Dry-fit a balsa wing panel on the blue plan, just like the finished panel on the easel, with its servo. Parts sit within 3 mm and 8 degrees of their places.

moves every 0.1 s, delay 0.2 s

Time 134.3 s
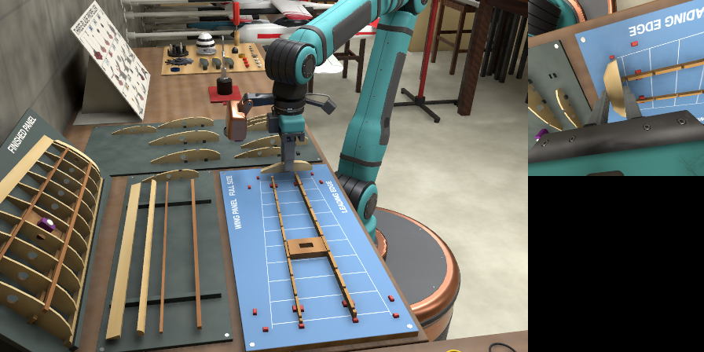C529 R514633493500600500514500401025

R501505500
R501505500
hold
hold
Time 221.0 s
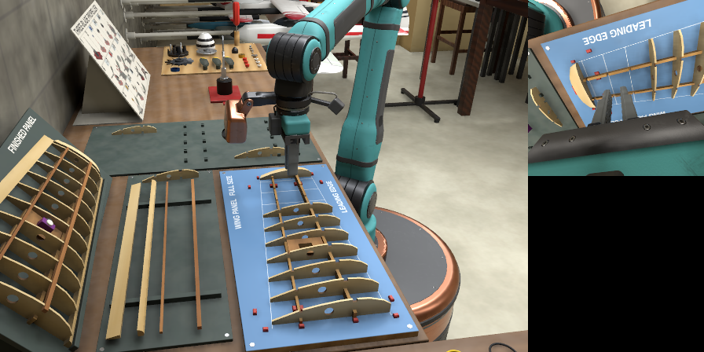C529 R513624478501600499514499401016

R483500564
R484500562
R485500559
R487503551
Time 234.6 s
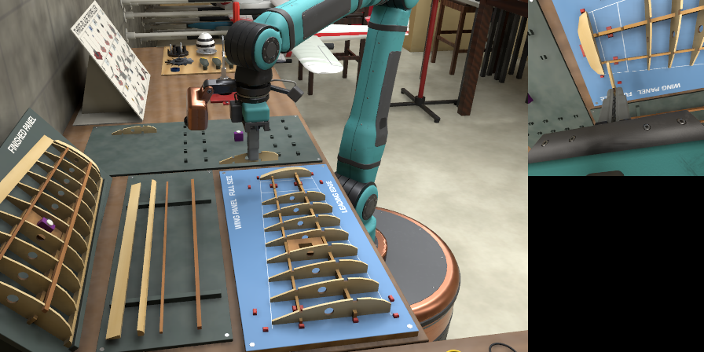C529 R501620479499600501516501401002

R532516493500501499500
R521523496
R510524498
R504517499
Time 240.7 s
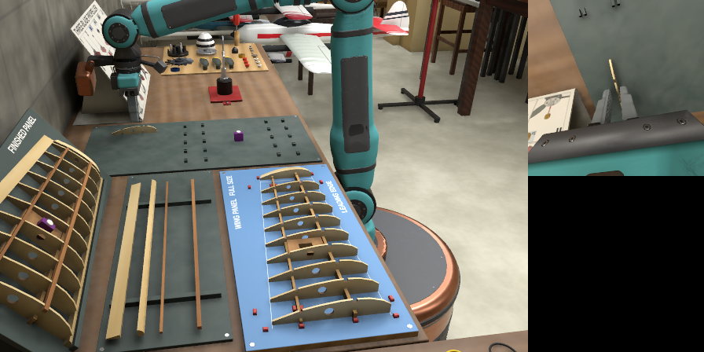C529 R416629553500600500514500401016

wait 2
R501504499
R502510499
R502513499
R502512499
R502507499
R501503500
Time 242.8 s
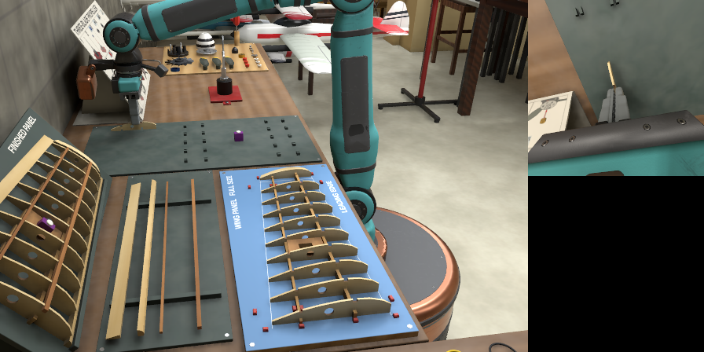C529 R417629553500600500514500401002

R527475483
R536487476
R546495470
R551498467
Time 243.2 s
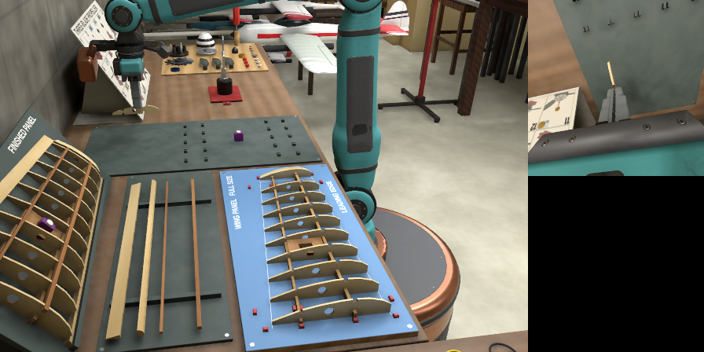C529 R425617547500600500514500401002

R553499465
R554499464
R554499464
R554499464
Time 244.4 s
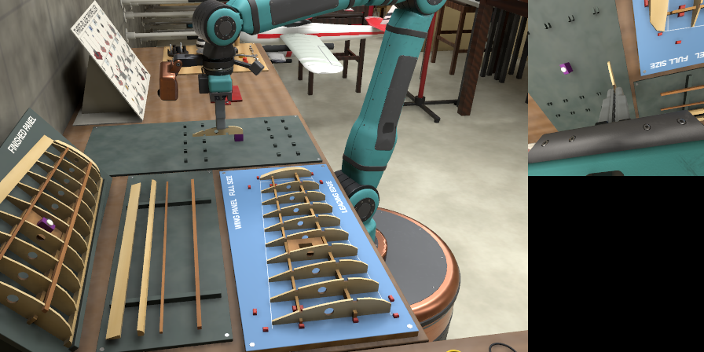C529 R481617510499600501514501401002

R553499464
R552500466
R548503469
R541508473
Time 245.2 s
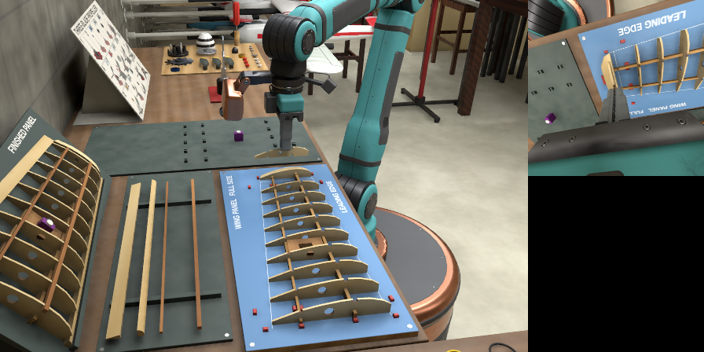C529 R515623488500600500514500401002

R501510499
hold
hold
hold
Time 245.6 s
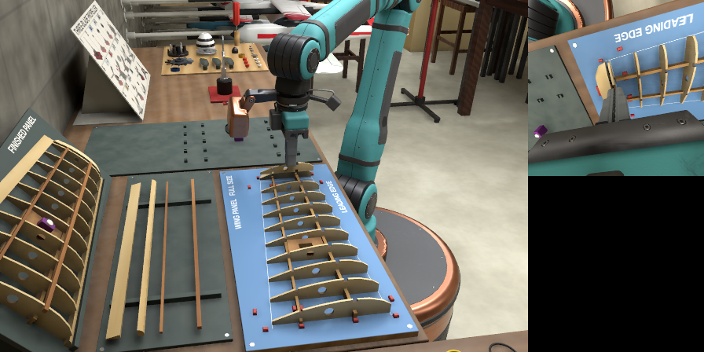C529 R515628487500600500514500401002

R501503500
R501507500500501500500
R501508500
R501506500
R501504500
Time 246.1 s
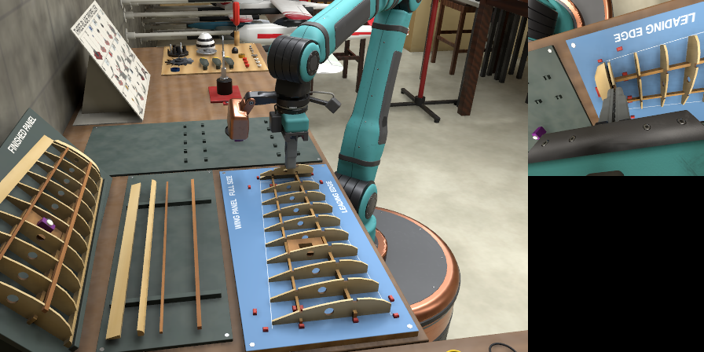C529 R515630487500600500514500401002

R501503500
hold
hold
hold
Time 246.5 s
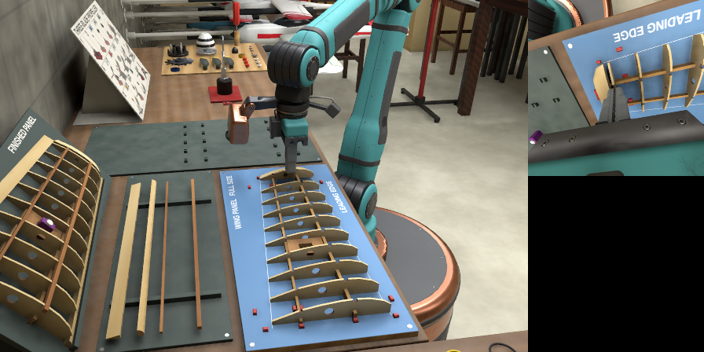C529 R515632487500600500513500401002

R501499501500500500510
R501499501500500500508
hold
hold
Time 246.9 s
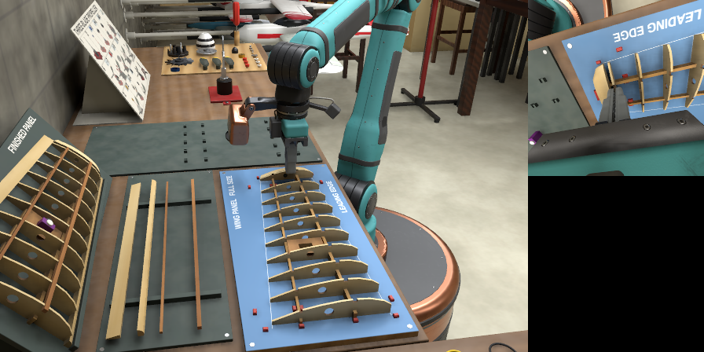C529 R515632487500600500513500401011

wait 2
R500493500
R499487502
R495481509
R491480518500500501512
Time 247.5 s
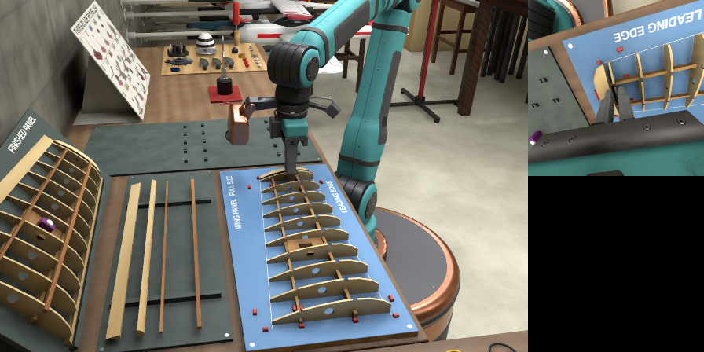C529 R515631487500600500513500401010

R486484529
R481491538
R476497545500500500500
R473499550
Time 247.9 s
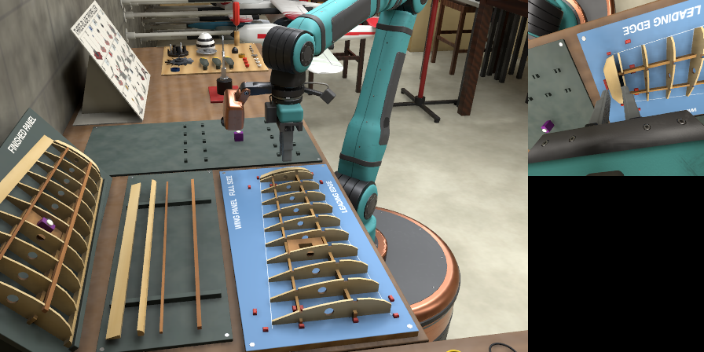C529 R511624495500600500513500401022

R472500552
R472500552
R472500552
R472499551
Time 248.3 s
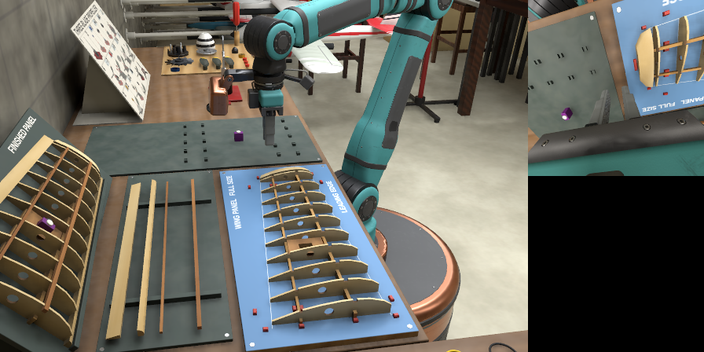C529 R500624515501600499513499401022

R473500550
R475501546
R479506539
R483511531
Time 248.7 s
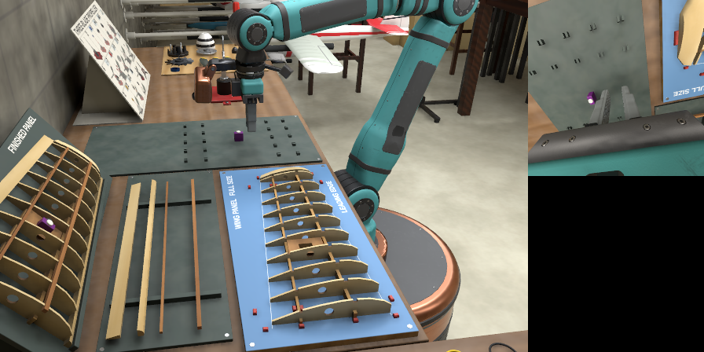C529 R491624531501600499513499401022

R489515520
R495514511
R499509504
R500504501
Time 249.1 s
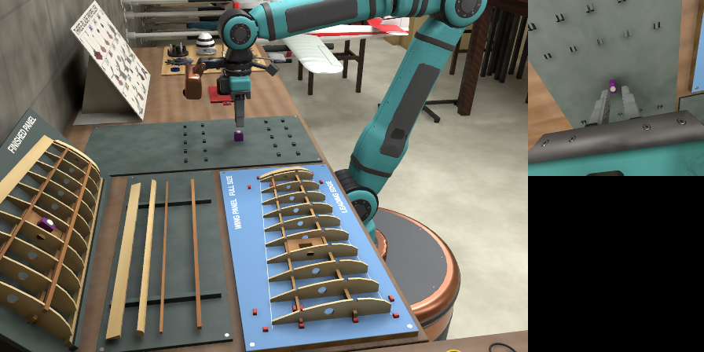C529 R485628541500600499513499401022

hold
hold
hold
R501505500
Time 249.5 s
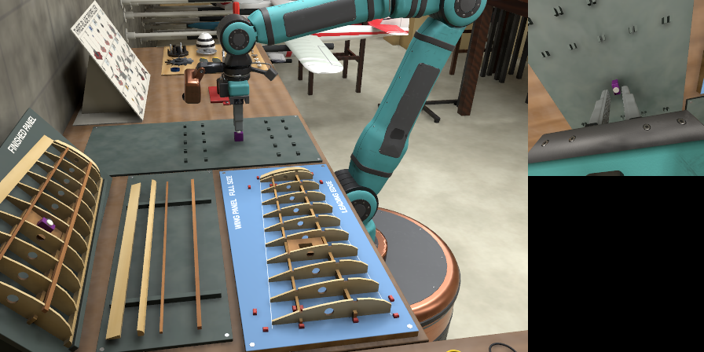C529 R485630542500600500514500401022

R501510500500499500500
R501514500
R501512499500499500500
R501508499
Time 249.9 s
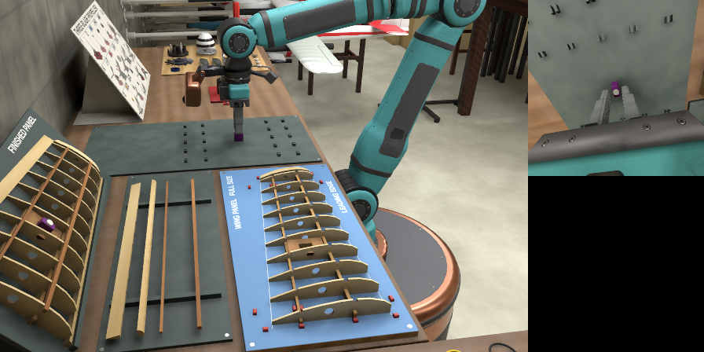C529 R485634542500600500514500401022

R501503500
hold
R501499500500500500478
hold
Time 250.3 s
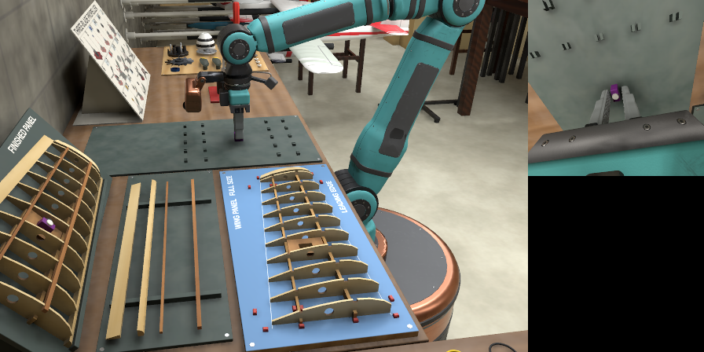C529 R485635542500600500515500401022

hold
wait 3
R500492500
R500485500
R501473500
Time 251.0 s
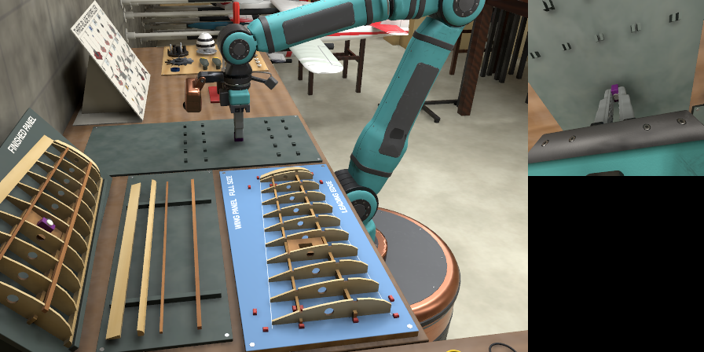C529 R485635542500600500515500401011

R502466499
R504462490
R507467480501500501500
R511478466
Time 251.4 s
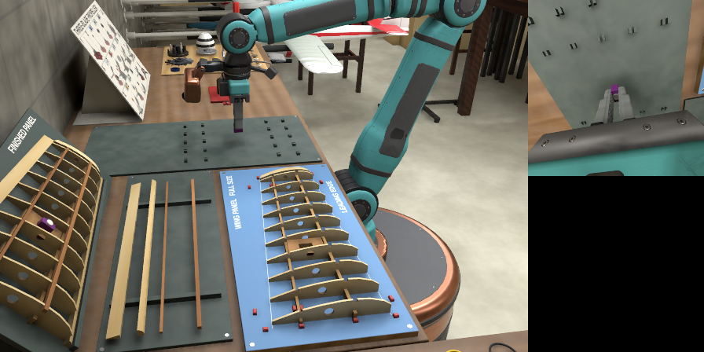C529 R485626541500600500515500401011

R513490456501500501500
R515497448501500501500
R516500444501500501500
R518500442501500501500
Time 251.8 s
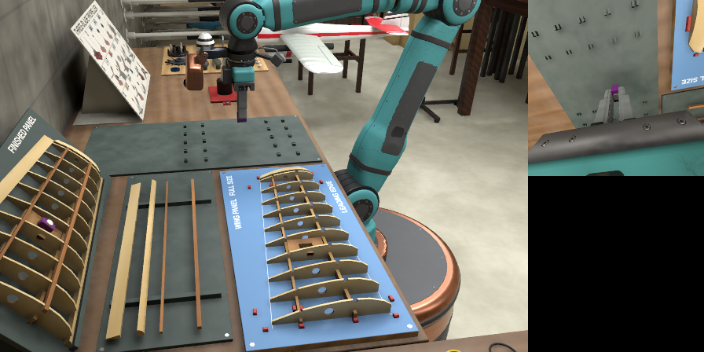C529 R489618528498600502515503401011

R518500441501500501500
R518500439501500501500
R519500438500500501500
R519500437500500501500
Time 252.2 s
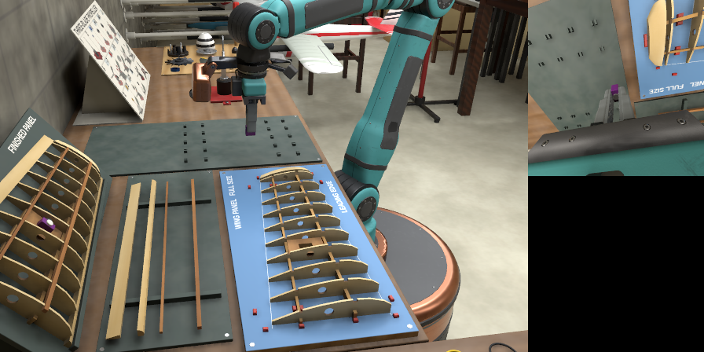C529 R495618507496600505515506401011

R519500437501500501500
R519500437501500501500
R519500437501500501500
R520500437501500501500
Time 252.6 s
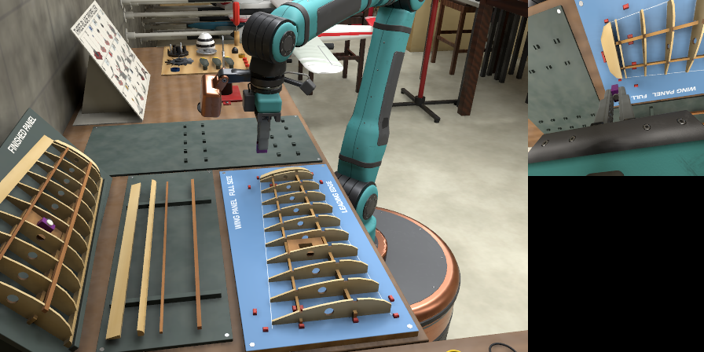C529 R501618484494600507514508401011

R520501437501500501500
R519500437501500501500
R519500437501500501500
R519500437502500501500
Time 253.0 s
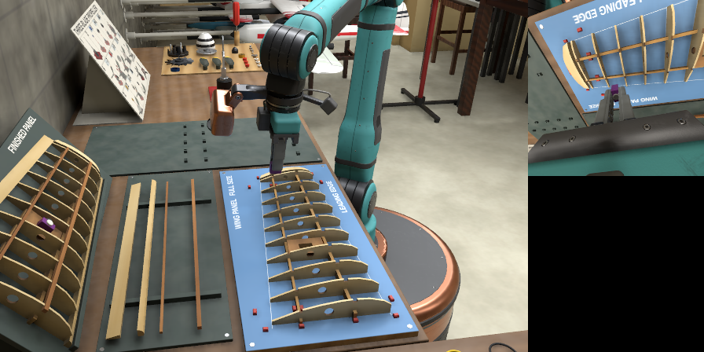C529 R509618461492599509514510402011

R519501438
R517502443501500501500
R515504450501500501500
R512513462
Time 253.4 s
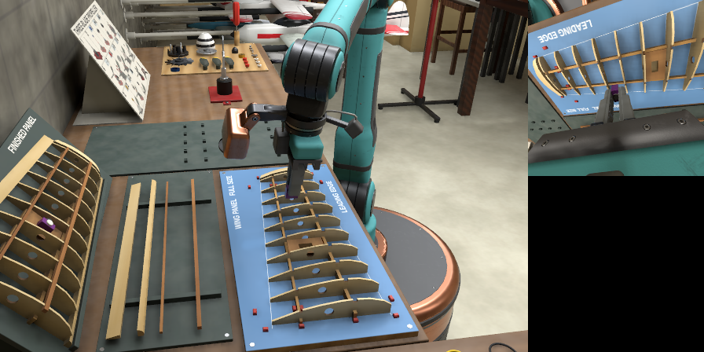C529 R516618435490599512514513402011

R508523475
R504525488
R502520496
R501512500
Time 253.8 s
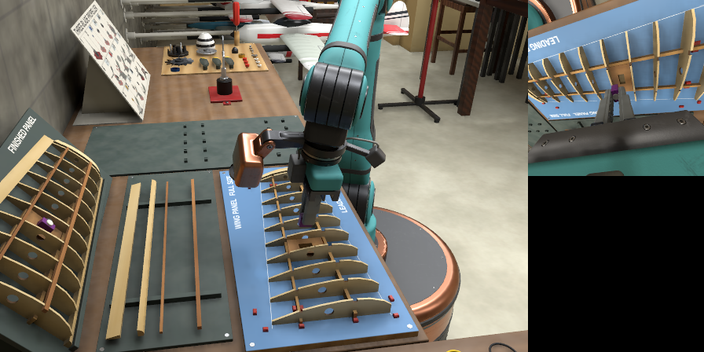C529 R519624424489599513514514402011

hold
hold
hold
hold
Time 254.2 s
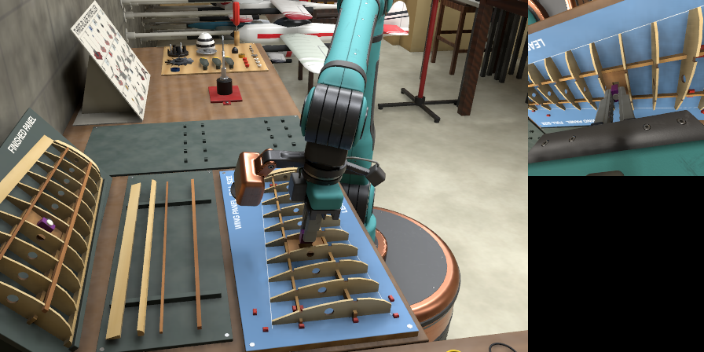C529 R519629423489599513514514402011

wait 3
R501503502
R501506502500501500500
R502506501
R503503499499500500500
R502501500496500497500
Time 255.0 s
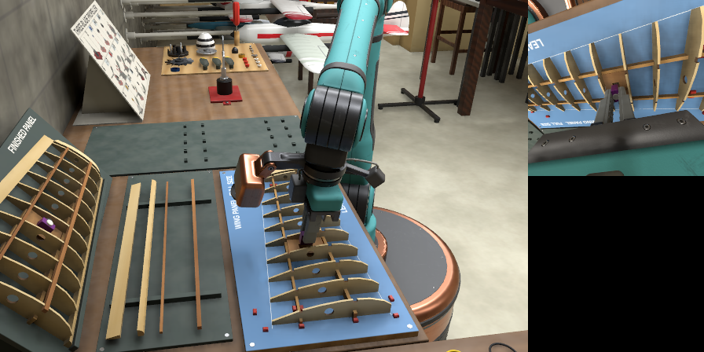C529 R519630424489599513513514402011

R501501502493500494500
R499502503491500492500
R499503503491500492500
R499504502493500495500
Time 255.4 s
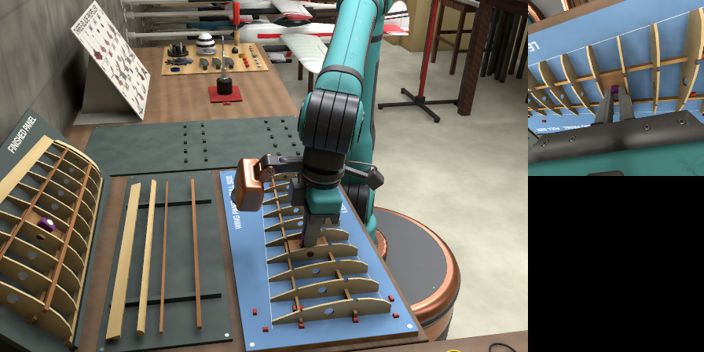C529 R520632424494600507514508401011

R500504501
hold
hold
hold
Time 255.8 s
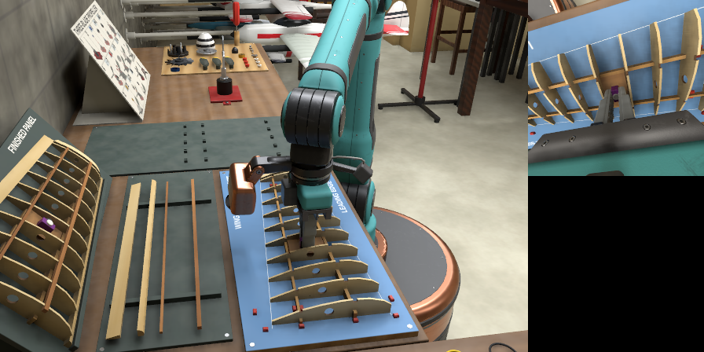C529 R519633424500600500514500401011

hold
R501499501500500500510
R501499501500500500506
hold
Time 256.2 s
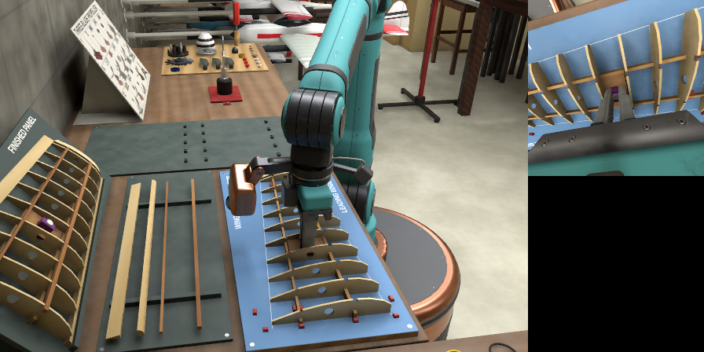C529 R519634424500600500514500401021

hold
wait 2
R500492501
R499484501
R495475502500497500500
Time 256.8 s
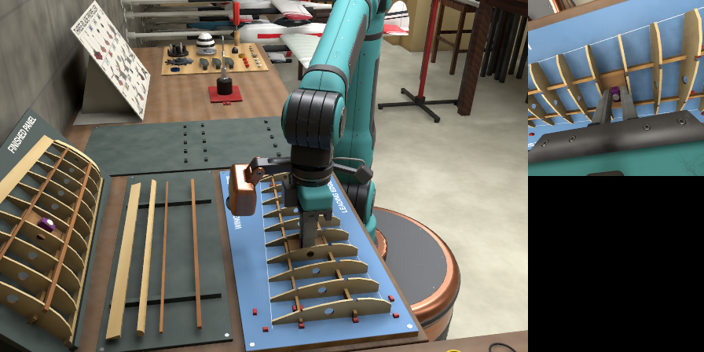C529 R519632424500600500514500401017

R490472502500493500507
R482479502500488500500
R476489502500484500500
R471497503500481500500
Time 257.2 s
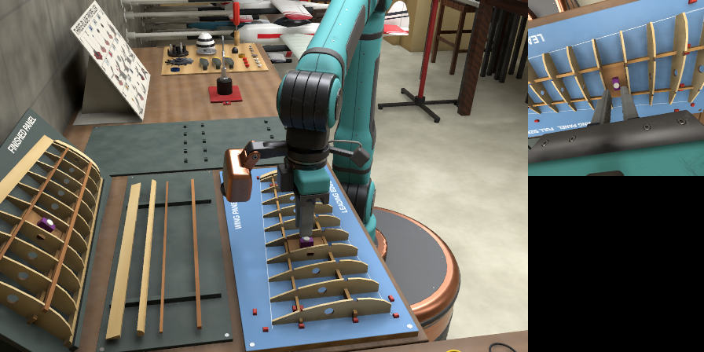C529 R516624424500600500522500402024

R468499503500479500500
R466498504500478500500
R466499503500477501500
R466499503500477501500
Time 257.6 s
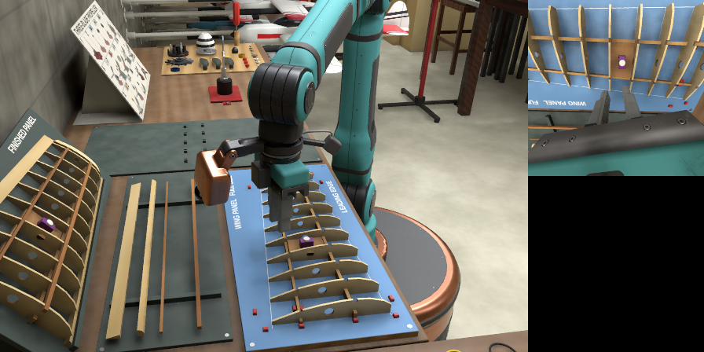C529 R504624425501600500546500411024

R466499503500478501500
R466498503500478500500
R466499503500478500500
R466499503500478500500
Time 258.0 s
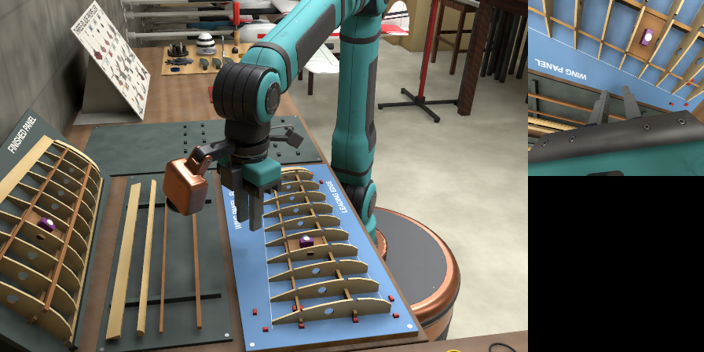C529 R491624425500600500570500429024

R466499503499478501500
R466498504499478501500
R466498503500478501500
R466499503500477500500
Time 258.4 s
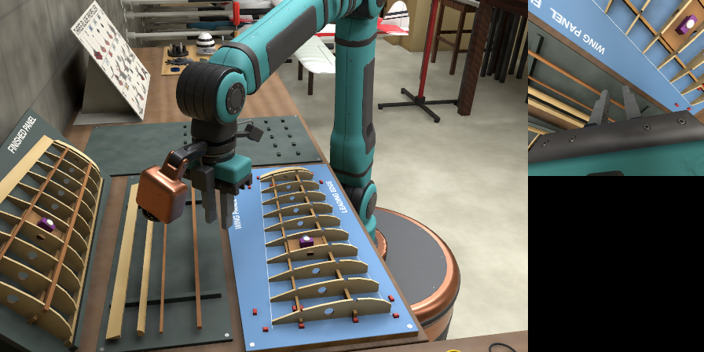C529 R478624426500600500588500452024

R466499503500477500500
R466499503500478500500
R466498503500478501500
R467498503500479501500
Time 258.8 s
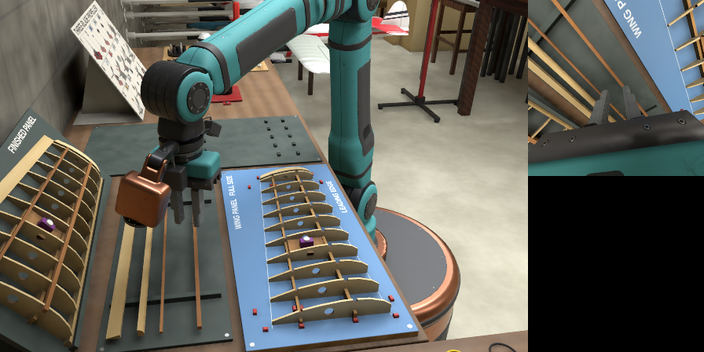C529 R464624427501600500599499483024

R469499503500480500500
R473504503500482500500
R478509503500486500500
R487512502500491501500
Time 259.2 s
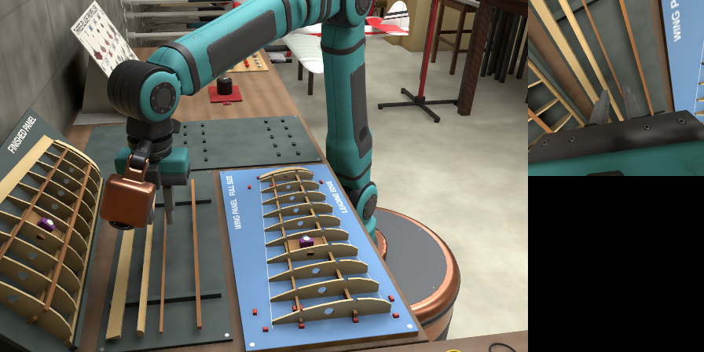C529 R452625428501600500600499508024

R494511501
R499507501
R500503501500500500500
hold
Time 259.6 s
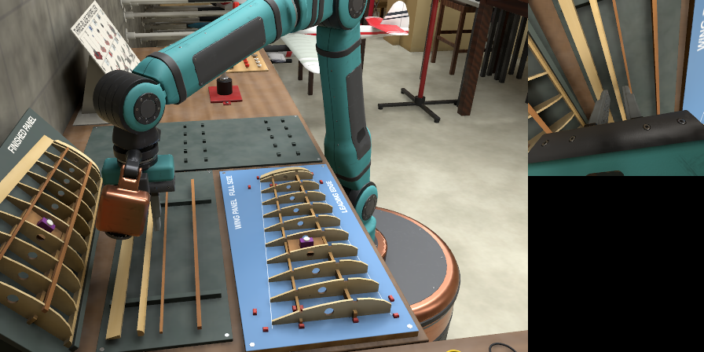C529 R450629428500600500599500514024

hold
R501503501
R501507501
R501512501
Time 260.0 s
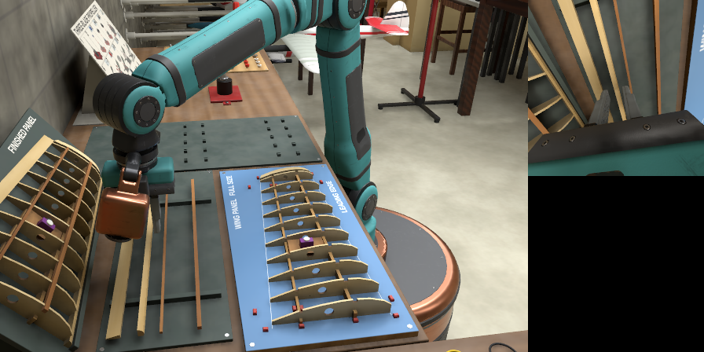C529 R449629428500600500599500514024

R501513501
R501512501499499500500
R501509501
hold
